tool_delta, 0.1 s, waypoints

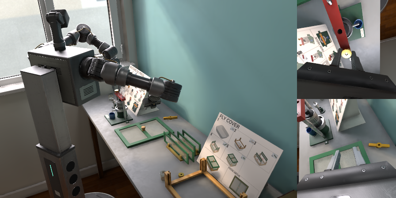R -59 856 1768, -22 74 63, 95 0 33, 40. L -295 803 1986, 0 100 0, -100 0 7, 29. Base. Camera 1002, -3 41 91, 100 7 0

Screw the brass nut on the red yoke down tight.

R499500499501500499500 L500500499500500417513 B500500500
